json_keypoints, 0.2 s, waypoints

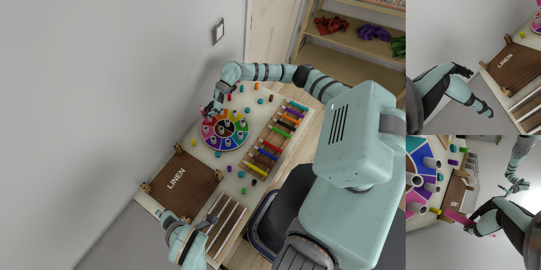R 597 -69 920, 57 55 -60, -66 75 5, 4, tips 13 28 104, 13 52 105, 6 37 53. L 397 329 1005, 0 0 -100, -100 0 0, 81, tips 13 10 103, 18 -89 104, 3 -90 105. Base. Camera 223 294 1684, 37 -32 -87, -80 -59 -12
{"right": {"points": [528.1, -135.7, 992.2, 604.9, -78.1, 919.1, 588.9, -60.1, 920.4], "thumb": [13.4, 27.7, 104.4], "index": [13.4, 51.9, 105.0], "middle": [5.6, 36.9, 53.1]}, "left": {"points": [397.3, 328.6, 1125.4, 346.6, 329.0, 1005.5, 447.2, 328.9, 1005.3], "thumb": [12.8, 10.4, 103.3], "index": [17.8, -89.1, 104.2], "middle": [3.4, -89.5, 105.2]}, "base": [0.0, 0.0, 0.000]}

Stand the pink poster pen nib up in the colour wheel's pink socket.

{"right": {"points": [528.9, -138.2, 944.3, 609.4, -73.6, 882.2, 595.5, -59.2, 882.4], "thumb": [13.8, 38.8, 100.5], "index": [14.8, 42.1, 101.7], "middle": [5.6, 37.0, 53.0]}, "left": {"points": [397.2, 328.4, 1125.5, 346.5, 328.8, 1005.6, 447.1, 328.8, 1005.3]}, "base": [-0.1, 0.0, 0.000]}
